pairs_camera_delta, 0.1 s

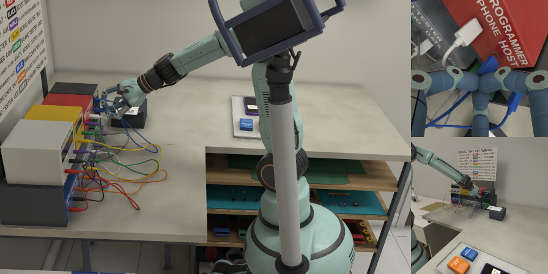R -318 -85 1447, -83 49 27, -28 -78 57, 0, tips 0 -8 133, 6 3 131, -7 6 133. Base. Camera 1683, 6 -86 -51

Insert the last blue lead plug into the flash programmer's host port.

position x=-3 y=+0 z=-1 thumb thumb_x=+0 thumb_y=+10 thumb_z=-8 index index_x=-12 index_y=-7 index_z=-10 middle middle_x=+13 middle_y=-9 middle_z=-12 | base forward=+0 left=+0 turn_left=+0.0
